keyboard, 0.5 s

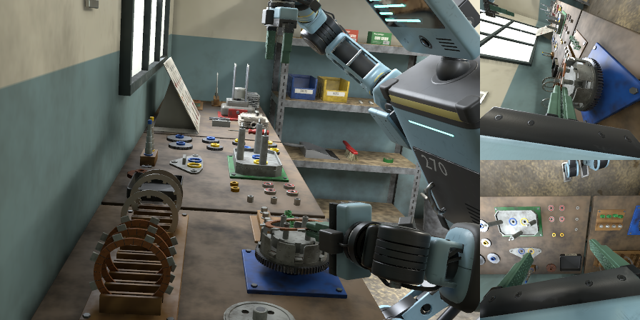R 101 72 1441, 0 100 0, 27 0 -96, 110. L 154 325 882, -42 21 88, 9 98 -19, 2. Base. Camera 434, 2 24 97, 100 -8 0

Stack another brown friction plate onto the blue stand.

L> f14 s1 x1
